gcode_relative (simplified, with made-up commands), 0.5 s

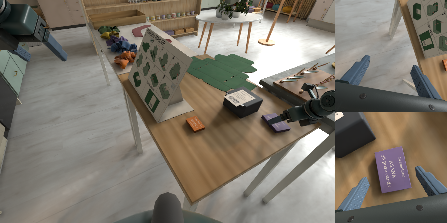R 579 -469 48, 48 10 -87, 21 -98 0, 92. L 500 302 357, 51 -1 -86, -1 -100 1, 81. Base. Head 0 43. Camera 111 0 532, 73 0 -68, 0 -100 0

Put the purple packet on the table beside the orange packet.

T1 G91 G1 X18.2 Y1.5 Z-29.1 A0.0 B0.0 C-0.3 S92.0
